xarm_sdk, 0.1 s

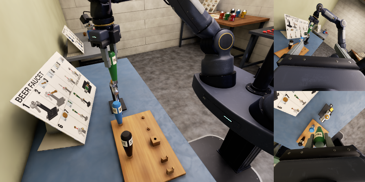R 559 -186 1095, 0 0 -100, -71 -70 0, 35. L 321 233 1192, 32 -95 -7, -84 -31 44, 110. Base. Camera 610 324 1320, -22 -78 -59, -95 31 -7
right.set_servo_cartesian([558.9, -185.8, 1095.2, -179.9, 0.1, -45.5])
right.set_gripper_position(272)
left.set_servo_cartesian([320.7, 232.5, 1191.6, 99.0, -63.7, 10.4])
left.set_gripper_position(850)
base.move(0.0, 0.0, 0.0)

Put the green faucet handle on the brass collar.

right.set_servo_cartesian([553.1, -233.2, 1107.5, -180.1, 0.0, -45.6])
right.set_gripper_position(0)
left.set_servo_cartesian([320.8, 232.5, 1191.6, 99.1, -63.8, 10.4])
base.move(0.1, 0.0, 0.0)
